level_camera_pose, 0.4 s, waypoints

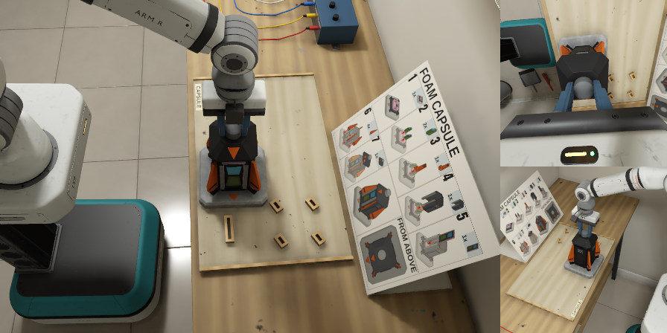R -3 690 467, 0 100 -1, 100 0 5, 33. Base. Camera 911, 4 87 48, 100 -4 0
R499673367500600499600500505033 B500500500

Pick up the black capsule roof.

R499674367500600500600500506029
